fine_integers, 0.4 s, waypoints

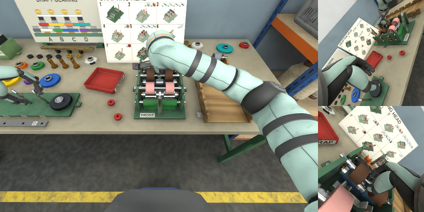R 602 0 90, 0 -3 -100, 100 -2 0, 5, tips 13 30 104, 18 48 105, 4 49 105. L 412 347 191, 0 -1 -100, -91 42 0, 27, tips 13 -20 104, 18 -59 105, 3 -59 106. Base. Head 0 42. Camera 197 2 460, 56 0 -83, 0 -100 0
60241,-26,9029,22248,21829,-290,545,1292,3043,10389,1816,4782,10545,389,4914,10518,41201,34703,19107,16838,-26483,71,2676,1280,-1995,10402,1793,-5943,10548,292,-5918,10552,0,0,0,15,7338

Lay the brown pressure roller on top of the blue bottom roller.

60259,-28,8963,22251,21826,-283,697,1279,2902,10411,1813,4923,10547,379,5047,10502,41199,34708,19107,16838,-26484,63,2671,1302,-2009,10402,1788,-6005,10540,295,-5915,10556,-5,2,0,4,7319
